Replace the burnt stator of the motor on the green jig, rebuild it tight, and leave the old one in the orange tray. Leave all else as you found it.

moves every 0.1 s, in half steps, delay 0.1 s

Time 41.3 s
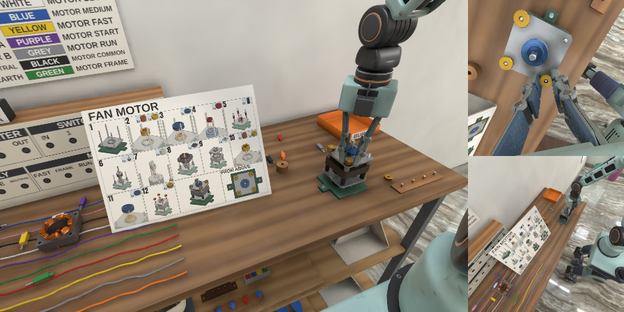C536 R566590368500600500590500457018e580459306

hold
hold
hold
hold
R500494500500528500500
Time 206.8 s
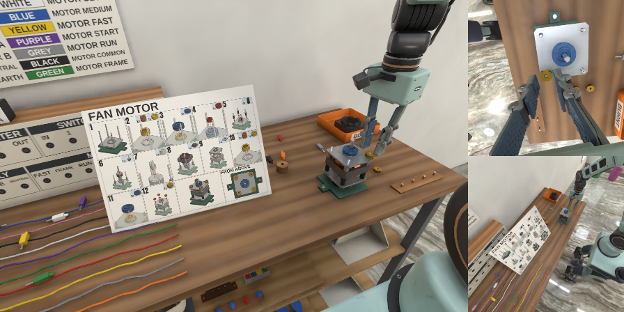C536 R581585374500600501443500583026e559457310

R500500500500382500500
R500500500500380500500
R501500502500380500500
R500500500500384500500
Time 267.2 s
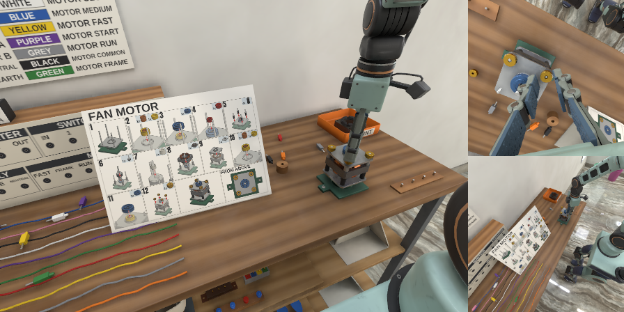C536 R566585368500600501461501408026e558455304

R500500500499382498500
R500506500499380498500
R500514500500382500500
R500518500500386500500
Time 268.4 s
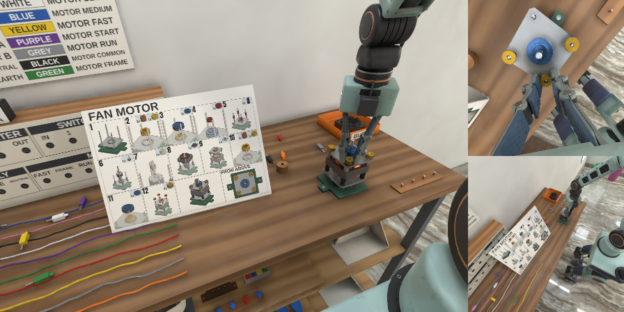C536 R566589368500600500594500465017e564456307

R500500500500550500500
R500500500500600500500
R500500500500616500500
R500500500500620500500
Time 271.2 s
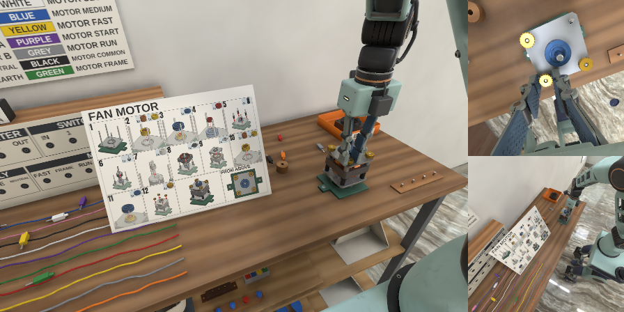C536 R566589368500600500599500516025e530462311

hold
R500498500
R500484500
R500472500500490500500
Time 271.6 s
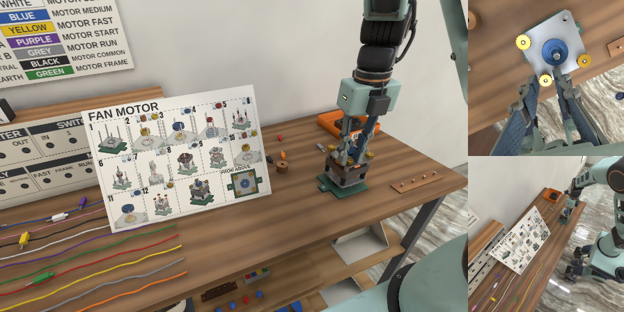C536 R566589368501600500599499512026e528463312

R500478500500450500500
R499494498500406500500
R500500500500386500500
R500500500500382500500
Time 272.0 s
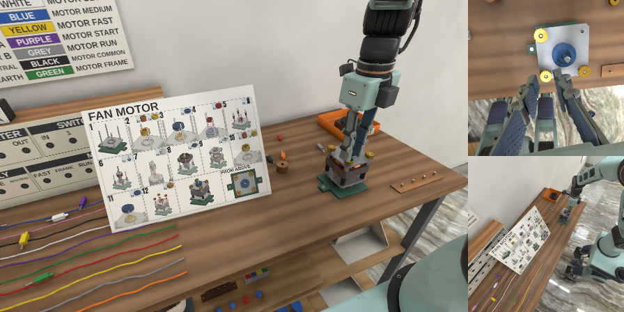C536 R566585368501600500582499557026e533459308

R500500500500382500500
R500500500500382500500
R500500500500380500500
R500500500500380500500
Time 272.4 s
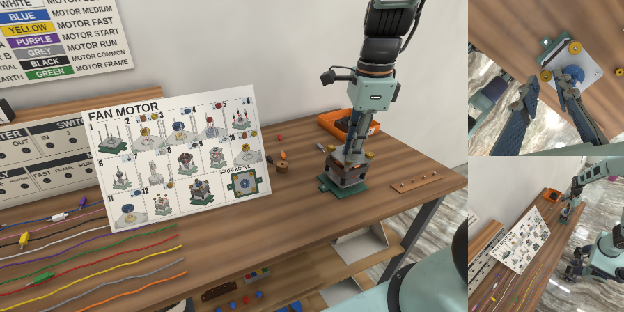C536 R566585368501600501506499600026e541457306

R500500500500382500500
R500500500499382498500
R500500500499380498500
R500500500498380501500
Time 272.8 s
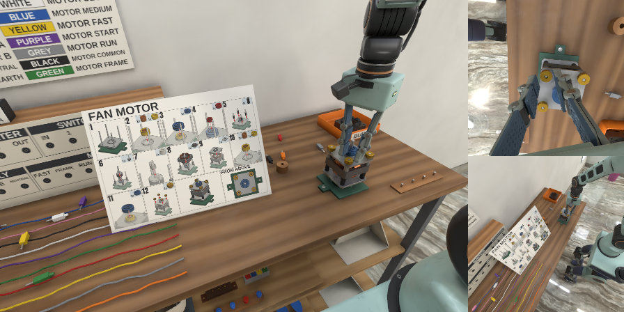C536 R566585368501600501426500568026e547456305

R500500500498382501500
R500500500500382500500
R500498500500378500500
R500500500500380500500
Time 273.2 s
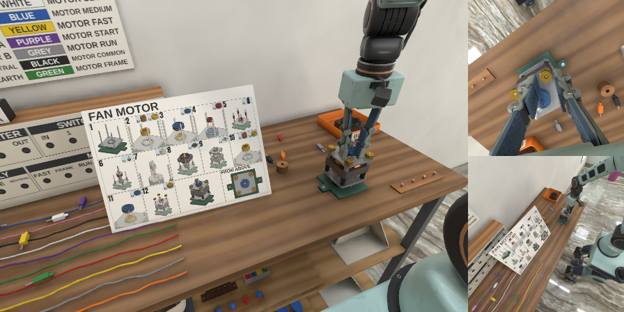C536 R566585368500600500401500484026e551455305

R500500500500380500500
R500500500499382498500
R500500500499382498500
R500500500500382500500
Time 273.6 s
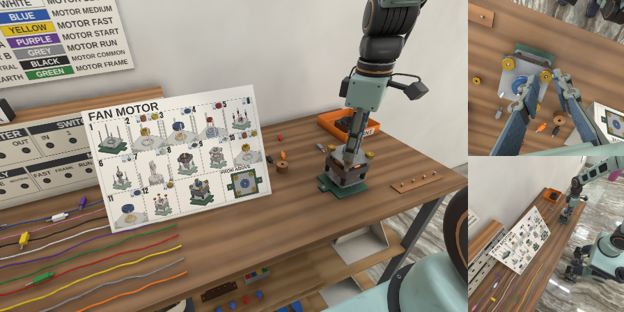C536 R566585368501600500451500413026e555455305

R500500500500380500500
R502502499500382500500
R500506500500382500500
R500512500500382500500
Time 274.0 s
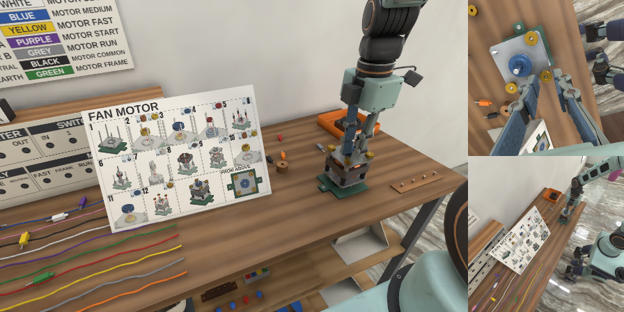C536 R566586368500600500538500407026e558455304

R500518500500386500500
R500520500500398500483e507506514
R500514500500438500500
hold
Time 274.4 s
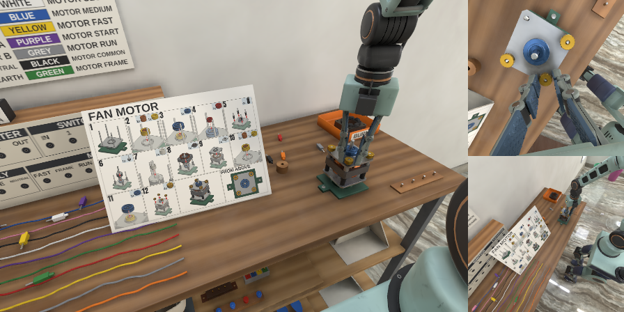C536 R566589368500600500592500461019e561456307

R500502500500498500500
hold
hold
hold
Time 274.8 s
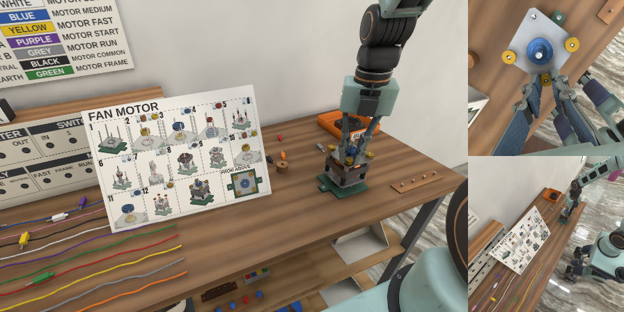C536 R566589368500600500594500465017e561456307

hold
R500500500500550500500
R500502500500600500500
R500502500500616500500
R500502500500620500500
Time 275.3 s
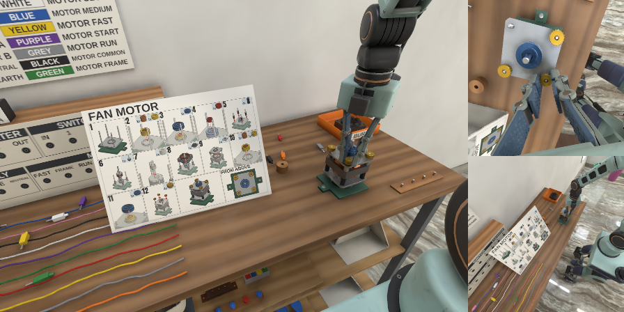C536 R566589368500600500567500426017e560456307

R500500500500620500500
R500500500500618500500
R500500500500618500500
R500500500500618500500
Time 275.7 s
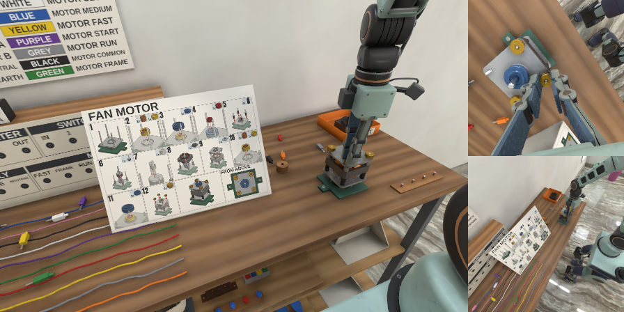C536 R566589368500600500484500401017e556456308

R500500500500620500500
R500500500502620499500
R500500500502618499500
R500500500500618500500
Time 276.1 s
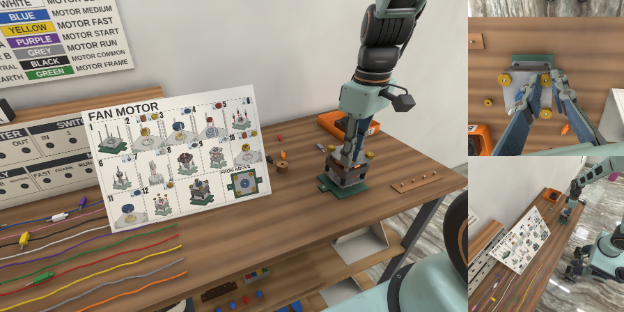C536 R566589368501600500413500451017e552456308

R500500500500620500500e473504503
R500500500502618499500
R500500500502620499500
R500500500500620500500
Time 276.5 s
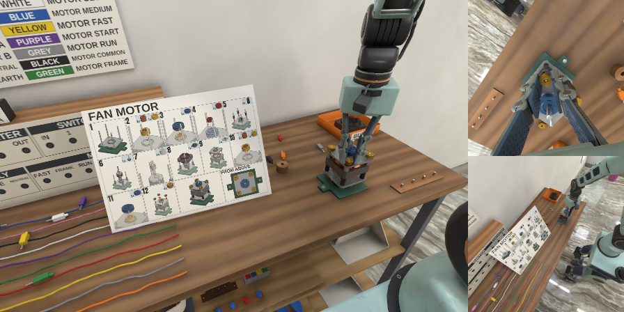C536 R566589368501600500408500539017e547457309

R500500500500618500500
R500500500502616499500
R500500500502616499500e463508506
R500500500502618499500
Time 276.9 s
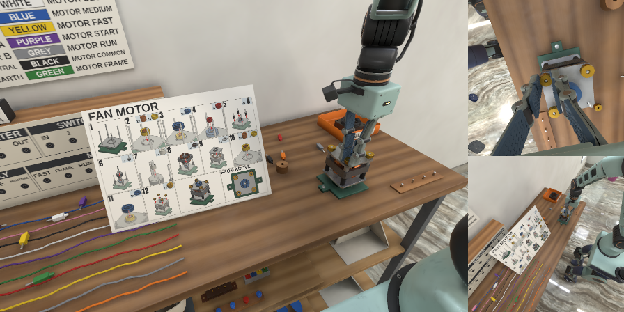C536 R566589368501600500472500596017e541458310

R500500500502620499500
R502500499502620499500
R502500499502618499500
R502500499502618499500
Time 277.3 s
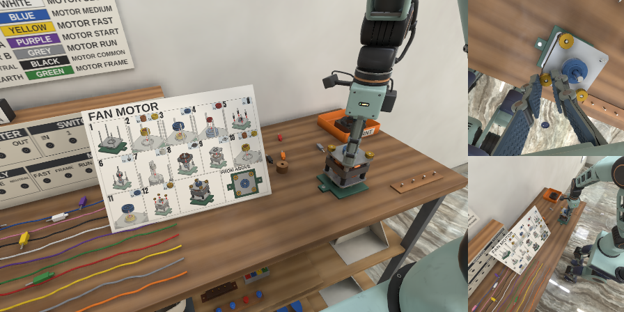C536 R566589368500600500559500581017e532461311

R500500500502612499500e448526508
R500500500502600499515
R500500500500560500508
hold
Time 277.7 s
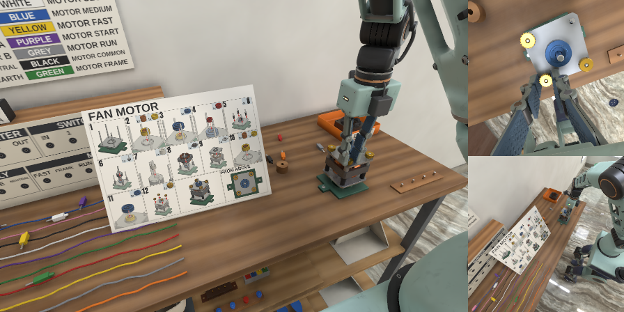C536 R566589368500600500599500516023e522466313

hold
R500498500
R500484500
R500472500500492500500
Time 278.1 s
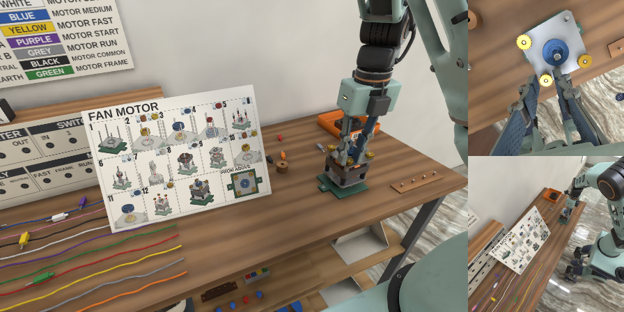C536 R566589368500600500599500513026e521466313

R500478500500452500500
R502492499500406500500
R502500499500384500500
R500500500500382500500
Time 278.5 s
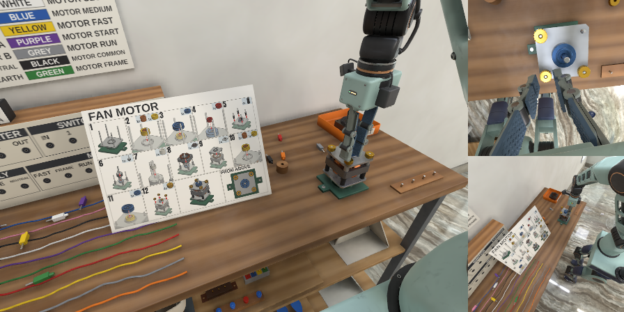C536 R566585368500600500576500565026e529461309

R498500501499380498500
R500500500500382500500
R500500500500384500500
R502498499500382500500
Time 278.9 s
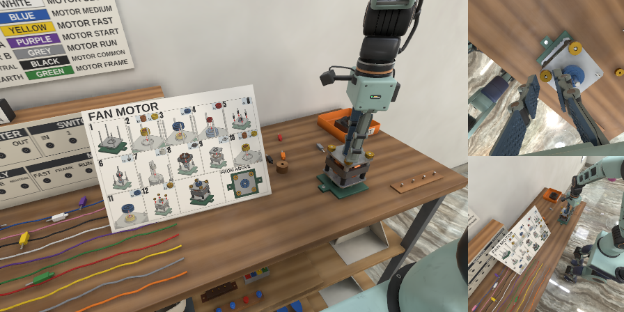C536 R566585368501600500496500600026e539458307

R500500500500380500500
R500500500500382500500
R500500500500384500500
R500500500500384500500
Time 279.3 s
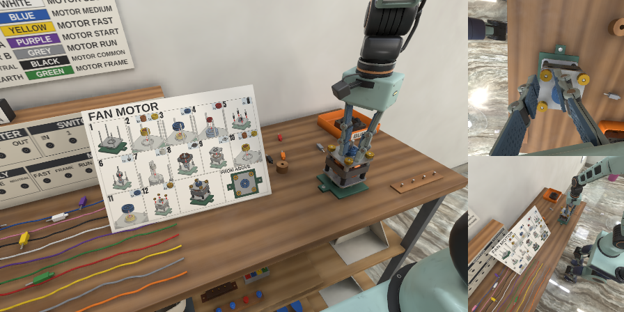C536 R566585368501600501426500567026e544456306

R500500500499382498500
R500500500499382498500
R500500500498384501500
R500500500498382501500
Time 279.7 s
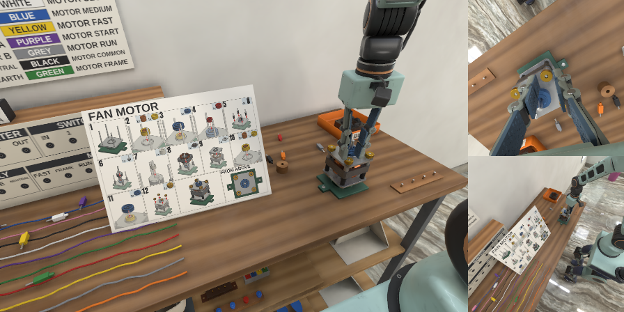C536 R566585368501600500401501484026e549455305

R500500500500382500500e511498498
R498500501500380500500
R499500498500380500500
R502500499500382500500
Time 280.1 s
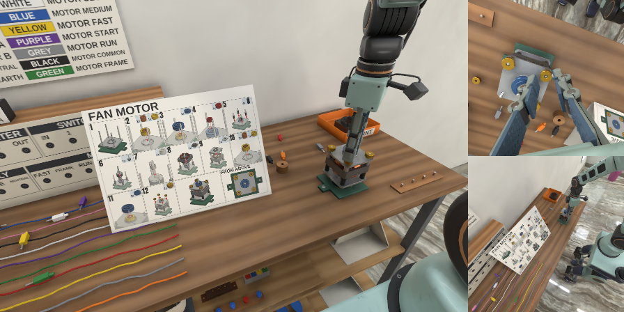C536 R566585368500600500451500413026e552455305

R500500500500380500500
R500500500500380500500
R500506500500382500500
R500514500500384500500
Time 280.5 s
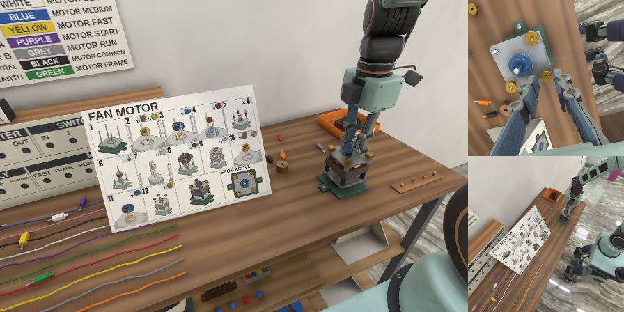C536 R566586368500600500548500412026e557455305

R500520500499386498500
R500520500500398500483
R500512500500440500500
R500506500500478500500
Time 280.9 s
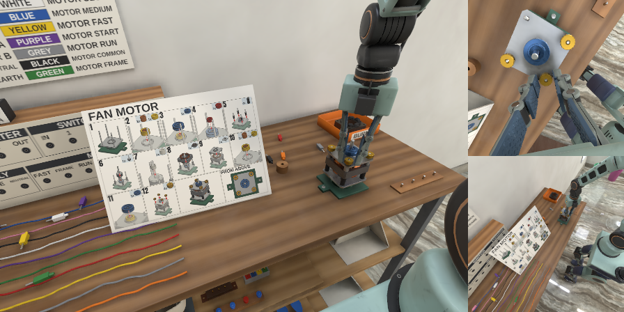C536 R566589368500600500593500463019e560456308

hold
hold
hold
hold
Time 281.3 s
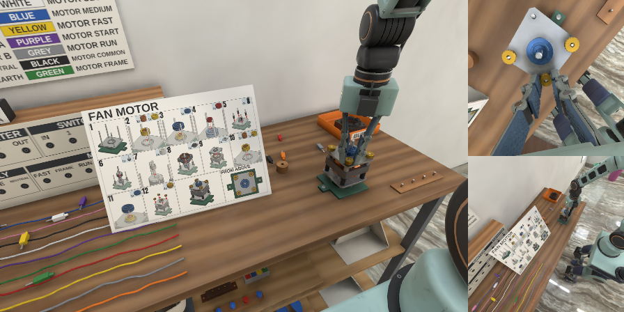C536 R566589368500600500594500465018e560456308

hold
R500502500502550499500
R500502500502600499500
R500502500501622502500
R500502500501620502500e476502504
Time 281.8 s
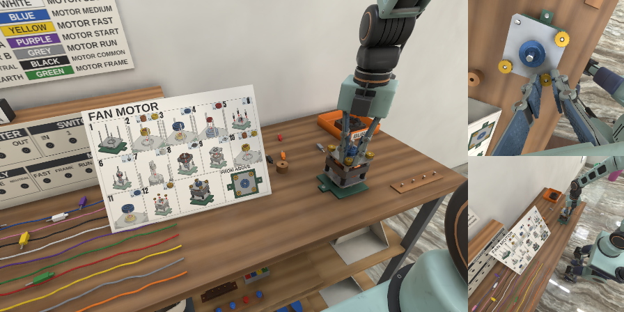C536 R566590368501600501575500434018e558456307

R500502500500620500500
R500502500500620500500
R500502500500620500500
R500502500500622500500
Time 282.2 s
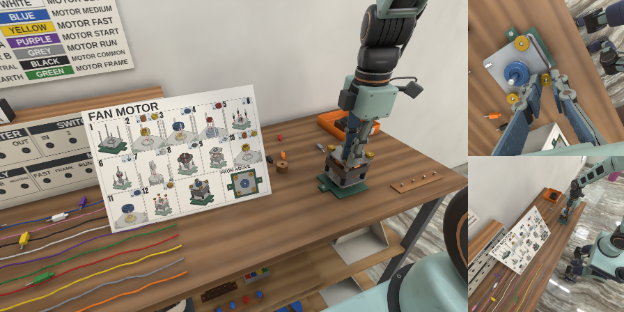C536 R566590368501600500496501400017e554456308

R500502500500622500500
R500502500501620502500
R500502500501622502500
R500502500500622500500
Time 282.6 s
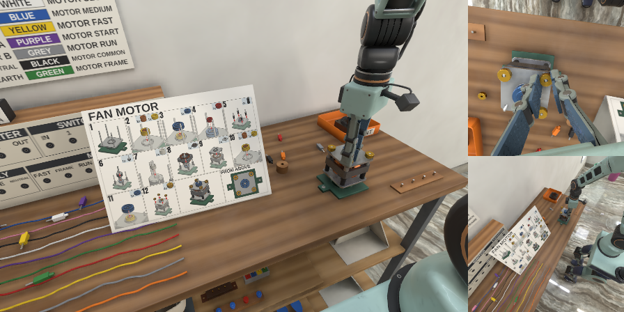C536 R566590368500600500419500441017e549457309

R500500500500622500500e467506505
R500500500500622500500
R500500500500618500500
R500500500500606500500
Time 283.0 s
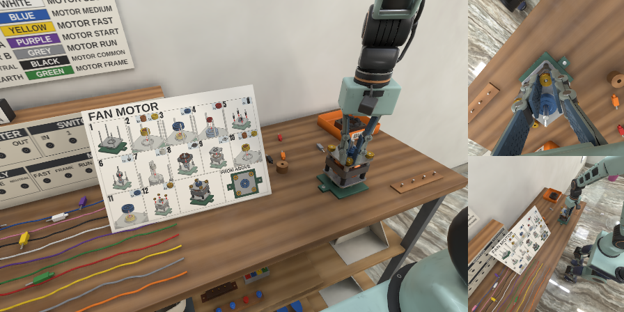C536 R566590368500600500404500528017e543458309

R501500502500566500500
R501500502500526500500
hold
hold
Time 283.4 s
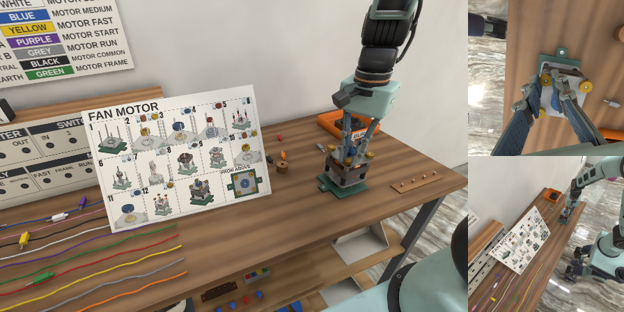C536 R566590368500600500429500571017e540459310

R500500500502504499515
R500500500502502499510
hold
hold
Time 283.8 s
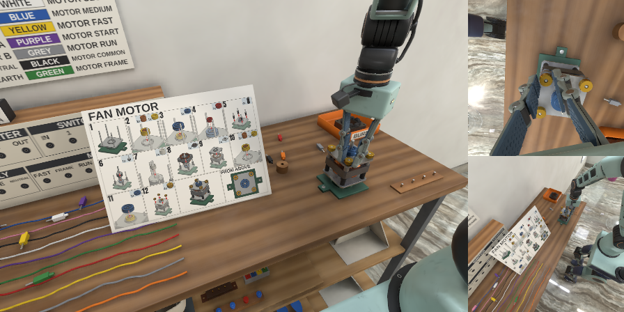C536 R566590368501600501430500571028e540458310

hold
hold
R502478499
R504452502500496500506
R509430513498480501500
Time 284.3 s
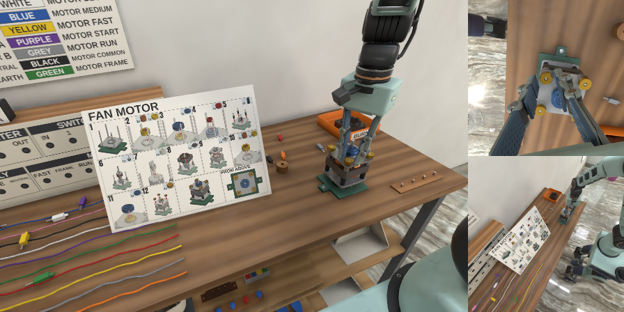C536 R566584368501600501429500571029e541457306

R519426528498464501500
R539448558500458500500
R555482581499456498500
R562522593497458499500
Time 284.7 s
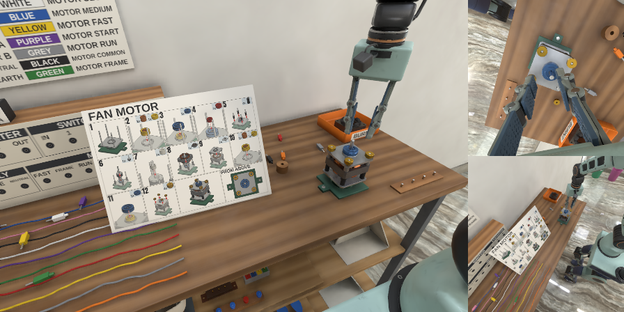C536 R572573377500600501414500551034e544456305

R565550596500458500500
R563572590502456499500
R557586582502456499500e531574597
R547592567503458501500e533572581
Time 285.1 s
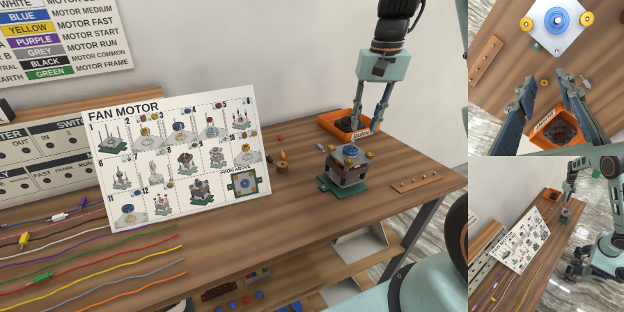C536 R585585397501600499402501521034e548468328

R537594555503456501500
R525586537504456499500
R514574522503456498500
R507552510502458499500
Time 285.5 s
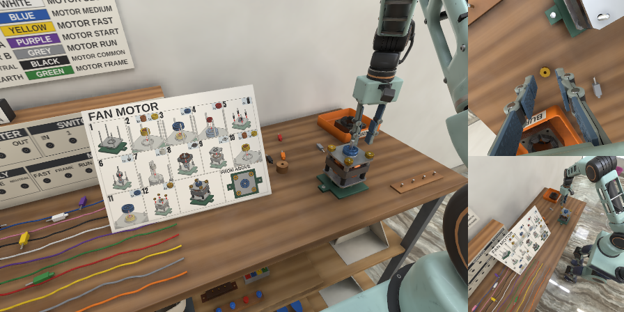C536 R593604407500600499401500488034e555483344

R502534503503460501500
R501518502503474501500
hold
hold
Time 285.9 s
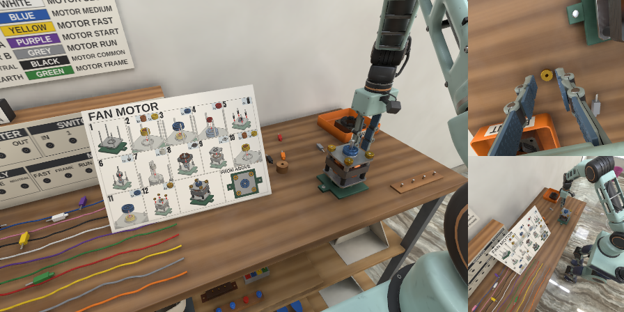C536 R593610408500600500406500465034e559487347

hold
R499512498500500500495
R499524498
R499526498
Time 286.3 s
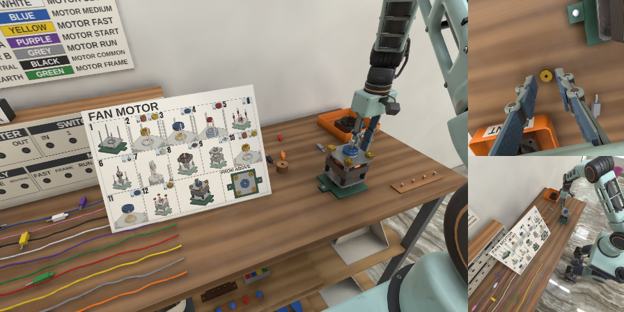C536 R593612408500600500406500465029e559487347

R499520498500502500480
R500510500
hold
hold
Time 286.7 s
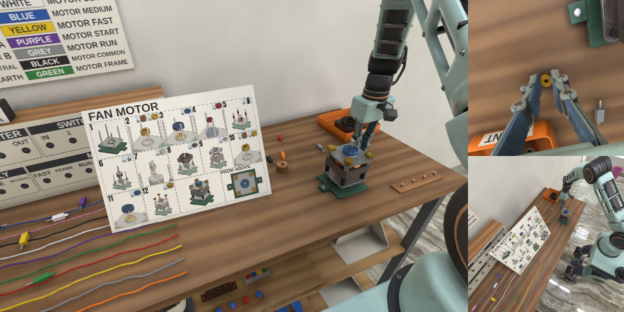C536 R593615408500600500406500466019e560489348

hold
hold
hold
hold
R500480500500470500500
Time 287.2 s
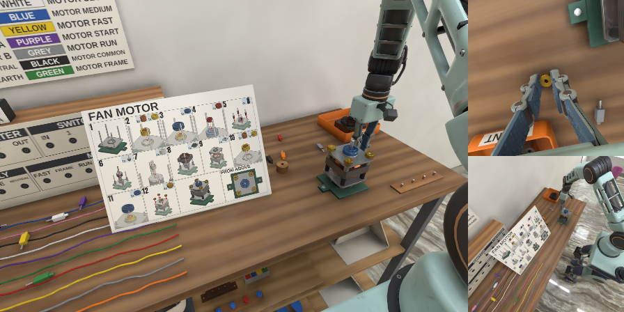C536 R593615408500600500406500466018e560489348

R499456498500436500500
R496430493500412500500
R489418488500398500500
R482414481499392498500
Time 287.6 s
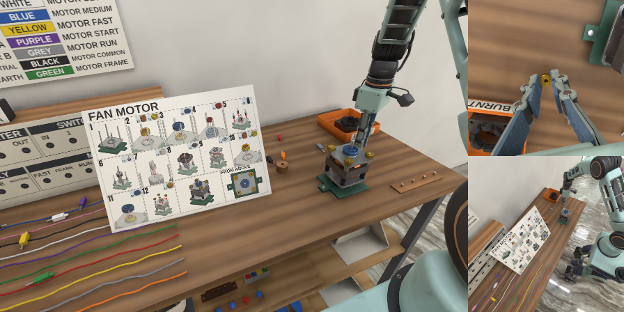C536 R592604407500600501435501424018e563483343

R475416473499388498500e506444445
R467424465497388499500e503448443
R459434457498388501500e504450437
R455450451498390501500
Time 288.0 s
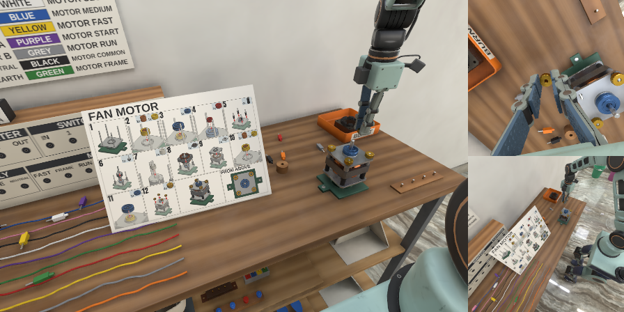C536 R585585399501600501524501403018e565467327

R451466449497388499500
R458492456497388499500
R469514468498396501500
R483524482498432501500
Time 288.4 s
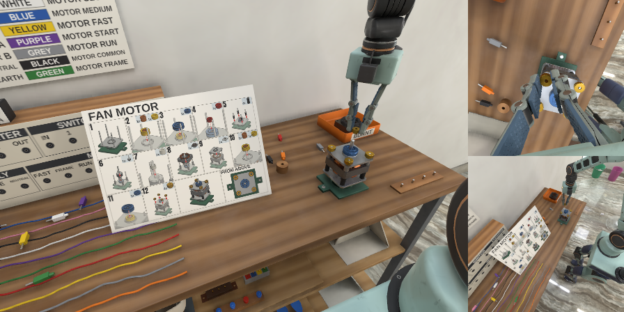C536 R577582390501600501583500445018e565462318

R494522494498470501500
R499514498498490501500
R501504502
hold
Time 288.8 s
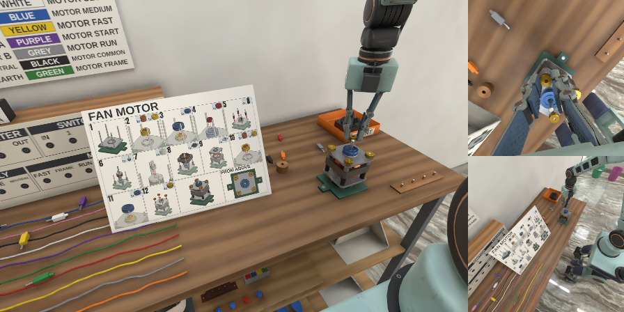C536 R575586388500600500594500465018e567462319

hold
R500502500
R500504500
R498510501
R498512501
